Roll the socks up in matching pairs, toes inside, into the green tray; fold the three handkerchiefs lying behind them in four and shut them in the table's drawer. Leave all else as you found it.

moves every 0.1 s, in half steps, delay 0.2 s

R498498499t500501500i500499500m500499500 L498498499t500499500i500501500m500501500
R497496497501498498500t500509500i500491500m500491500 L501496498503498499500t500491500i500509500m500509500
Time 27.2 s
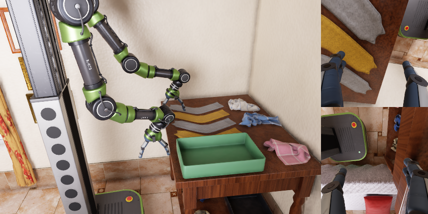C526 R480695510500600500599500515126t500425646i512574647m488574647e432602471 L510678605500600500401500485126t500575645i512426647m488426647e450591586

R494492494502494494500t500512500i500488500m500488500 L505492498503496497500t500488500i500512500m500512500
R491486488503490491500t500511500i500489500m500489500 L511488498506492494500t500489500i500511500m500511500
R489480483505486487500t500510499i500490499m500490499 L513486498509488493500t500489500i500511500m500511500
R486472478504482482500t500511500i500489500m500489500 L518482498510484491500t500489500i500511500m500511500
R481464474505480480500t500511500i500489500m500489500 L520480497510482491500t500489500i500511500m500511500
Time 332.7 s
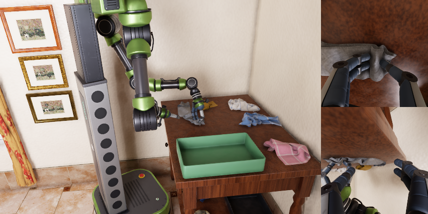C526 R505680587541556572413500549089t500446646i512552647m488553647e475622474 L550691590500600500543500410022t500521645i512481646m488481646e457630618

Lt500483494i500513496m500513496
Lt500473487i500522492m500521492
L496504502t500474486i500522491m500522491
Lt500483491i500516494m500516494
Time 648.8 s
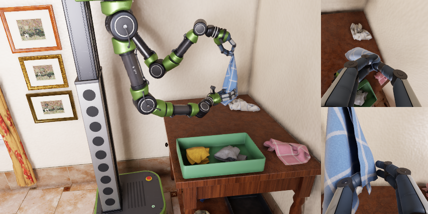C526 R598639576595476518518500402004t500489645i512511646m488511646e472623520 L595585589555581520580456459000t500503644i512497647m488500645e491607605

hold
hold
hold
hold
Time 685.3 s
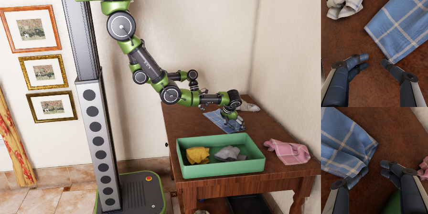C526 R600686550548587513574467442028t500476646i512522647m488522646e502612521 L566686627549586513464533413028t500523646i512478647m488478647e459623625

R497460484 L486460509
R495452485 L486454509
R491444486 L485446507
R489440486 L485440505
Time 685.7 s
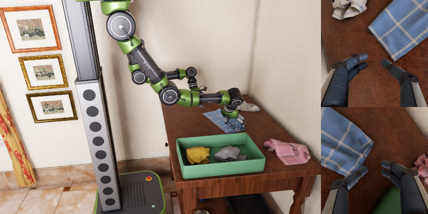C526 R600681548548587513574467442030t500476646i512523647m488523646e501613519 L564681629549586513464533413030t500524646i512477647m488477647e457623625

R490438490 L486436503
R490438492 L488438502
R491446496 L490446500
R491456496 L492458500
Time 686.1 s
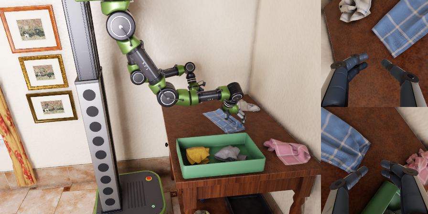C526 R599673545548587513574467442030t500476646i512523647m488523646e499614518 L562673630549586513464533413030t500524646i512477647m488477647e455623625

R493472497 L494472499
hold
hold
R498496500
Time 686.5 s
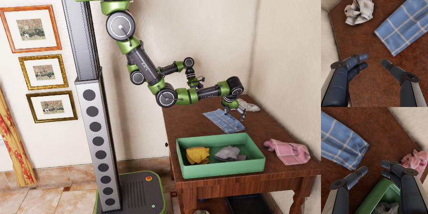C526 R598665545548587513574467442030t500476646i512523647m488523646e498614518 L561665630549586513465533413030t500524646i512477647m488477647e455623625

L498498500
hold
R496498501t500498500i500502500m500502500 L498498498t500504500i500496500m500496500
R487496499504504499500 L503498493498498502500t500510500i500490500m500490500
R477492497507510503500 L509498486497494505500
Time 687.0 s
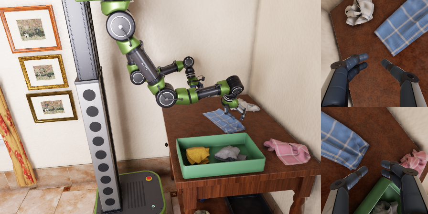C526 R598665545548587513574467442030t500476646i512523647m488523646e498615518 L561665630549586513464533413030t500524646i512477647m488477647e455623625

R462486494511516504500 L517498476495488507500
R449480492516522507500 L522498467494482509500
R435480491518528509500 L528498459490478512500
R424476489522532510500 L531498455488476513500
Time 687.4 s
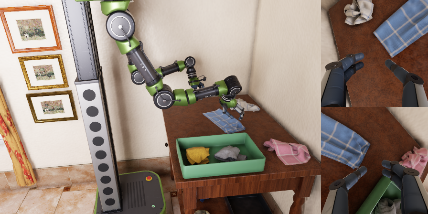C526 R594664544548587513571470437034t500474646i512525647m488525647e495616517 L562665628546588513467531411049t500533646i512468647m488468647e457623625

R416476489522534510500 L537498452489474515500
R410476490524534509500 L539498449489474515500
R408478490525536511500 L538498447489472515500
R406480491525536511500t500497500i500503500m500503500 L538498447487472515500
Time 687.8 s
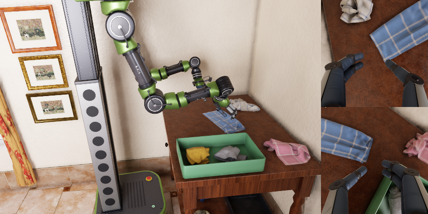C526 R583660543546588515561482423034t500474646i512525647m488525647e484620515 L567665621538591514477524406050t500534646i512467647m488467647e463622625

R404482491522534510500 L538498447487472515500
R400482492520532508500i500503500m500503500 L538498447487474515500
R396484493513530503500 L539498449489474515500
R395486497508526500500 L539498449489472515500
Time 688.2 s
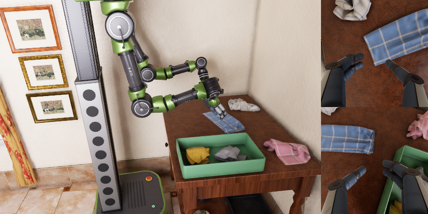C526 R569657541544588518545495411038t500471646i512527647m488527647e469624514 L573665613528595513490516402050t500534646i512467647m488467647e472619623

R392486502504524499500 L539498449489472515500
R389488507502522498500 L539498449487472515500
R386488511502522498500 L539500449487474515500
R384490514500522498500 L537500450487474515500
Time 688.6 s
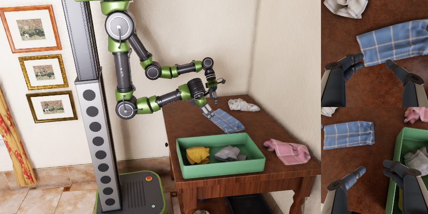C526 R553655541546588515532500405040t500471646i512528647m488528647e451625513 L579665605518598510503510401050t500534646i512467647m488467647e481615621

R381490516502522498500 L537498450489472515500
R381490516500522498500 L537498450489472515500
R385492518502520498500 L535498454488474513500
R395494518502518498500 L532498459490478512500
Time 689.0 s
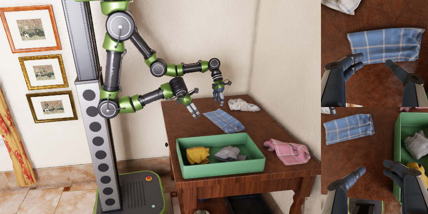C526 R535654543548587510520500402040t500471646i512528647m488528647e430621511 L585665597508599506517504402050t500534646i512467647m488467647e490610619

R413496516502516498500 L525498464492482510500
R431496512500512498500 L521498471493486507500
R455496507
hold
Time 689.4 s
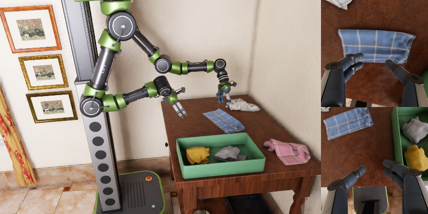C526 R519653545550586505511500401040t500471646i512528647m488528647e412614502 L590665590501600502529501404050t500534646i512467647m488467647e498604616

hold
R495500503
hold
L498498500
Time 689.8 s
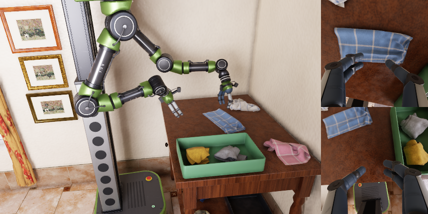C526 R515653546550586504508499400040t500471646i512528647m488528647e408610496 L591665589500600500531500405050t500534646i512467647m488467647e500602616

R498500500 L498500500500498500500
R498508500e500510502 L498508500e500510500
R498524500e500526502 L498524500e500526500
R498546500e500544502 L498544500e502542500
R498562500e500554502 L498560500e502552500
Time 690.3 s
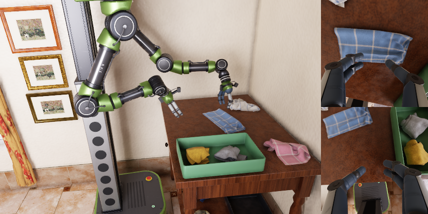C526 R515653546550586504509499400040t500471646i512528647m488528647e408610495 L592666589500600500532500405050t500534646i512467647m488467647e500602616

R498568500e500558502 L498568500e502556500
R498566500e500558502 L498564500e502556500
R498560500e500558502 L498560500e502556500
R498548500e500558502 L498546500e500558500
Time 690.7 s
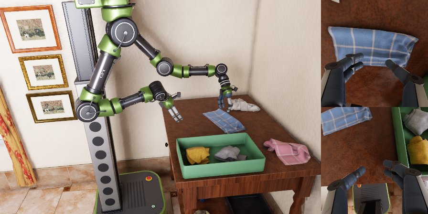C526 R515661546550586504509499400040t500471646i512528647m488528647e408618496 L591674589500600500532500405050t500534646i512467647m488467647e500609616

R498530500e500548502 L498530500e500546500
hold
hold
hold
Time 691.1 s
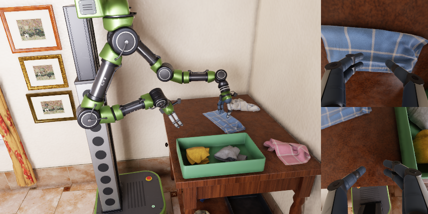C526 R515670546550586504509499400040t500471646i512528647m488528647e408626496 L591682589500600500532500405050t500534646i512467647m488467647e500618616

hold
L498504502
L499510504
L499516506
L499522506
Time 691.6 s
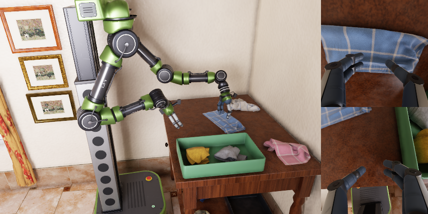C526 R515670546550586504509499400040t500471646i512528647m488528647e408628496 L591683589500600500532500405050t500534646i512467647m488467647e500619616

L499524506
L501524506
L499522506
L499518506
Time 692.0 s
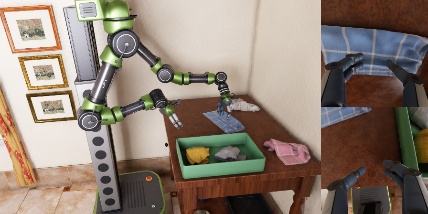C526 R515670546550586504509499400040t500471646i512528647m488528647e408628496 L592686590500600500532500405050t500534646i512467647m488467647e501619616

L499514504
hold
hold
hold
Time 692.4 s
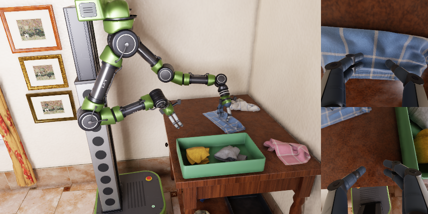C526 R515670546550586504509499400040t500471646i512528647m488528647e408628496 L592689590500600500532500405050t500534646i512467647m488467647e502618616

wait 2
L498500500
L498504500
L498506500
L498508500
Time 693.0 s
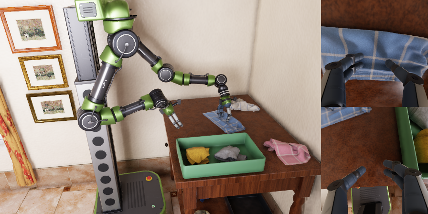C526 R515670546550586504509499400040t500471646i512528647m488528647e408628496 L592690590500600500532500405050t500534646i512467647m488467647e502618616

L498506500
L498508500
L498508500
L498508500
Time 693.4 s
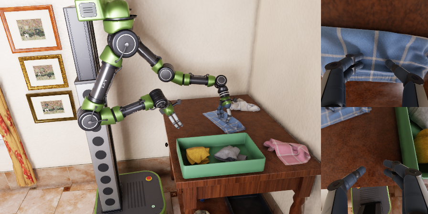C526 R515670546550586504509499400040t500471646i512528647m488528647e408628496 L592691590500600500532500405050t500534646i512467647m488467647e502618616

L498508500
hold
hold
Lt500501500
